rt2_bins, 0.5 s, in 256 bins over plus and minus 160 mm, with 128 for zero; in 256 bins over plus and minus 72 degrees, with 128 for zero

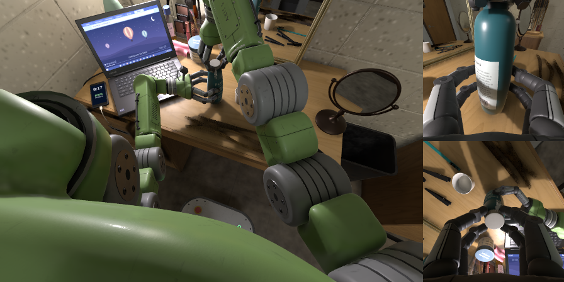R 564 184 192, 0 0 -100, -73 69 0, 20, tips 18 -17 147, 18 19 147, -18 19 147, -18 -19 147. L 562 186 80, 49 -85 -18, -87 -50 1, 50, tips 19 33 146, 18 -33 146, -18 -35 146, -18 35 146. Camera 91 24 635, 40 15 -91, 35 -94 0

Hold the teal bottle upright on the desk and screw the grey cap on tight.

0 128 128 128 128 128 128 224 128 129 127 128 129 128 128 131 127 128 132 128 128 128 128 128 128 128 183 128 128 128 128 128 128 128 128 128 128 128 128
